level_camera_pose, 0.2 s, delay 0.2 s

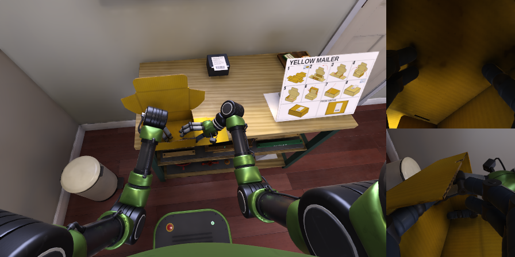R -39 693 376, -96 16 -23, -20 -97 16, 30, tips 0 -24 146, 12 22 146, -12 23 147. L -144 739 425, 14 99 7, -60 2 80, 70, tips 0 44 145, 12 -44 147, -12 -43 147. Base. Head -5 59. Camera 759, 0 86 51, 100 0 0
R490673344404516477480403516030t500500500i500500500m500500500 L464685356514599507440502580070t500500500i500500500m500500500 B500500500 E500500

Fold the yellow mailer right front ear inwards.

R490673344404516475479404517032t500498499i500503500m500502500 L464688356514599506441504580069t500498501i500498501
